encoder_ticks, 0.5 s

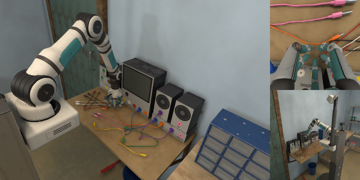R joints -15 55 98 0 26 -31, 572 135 52, 0 0 -100, 69 72 0, 36, tips 0 -26 147, 25 -8 147, 15 20 147, -15 21 146, -25 -8 146. Torso joints 894. Base. Camera -96 -623 853, 63 55 -55, 69 -72 7
1881,2677,3166,2045,2349,1692,36,0,-26,147,25,-8,147,15,20,147,-15,21,146,-25,-8,146,894,0,0,2048

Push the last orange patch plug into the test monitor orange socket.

1886,2711,3171,2043,2311,1714,36,0,-26,147,26,-9,146,15,21,147,-15,21,146,-26,-9,146,894,0,0,2048
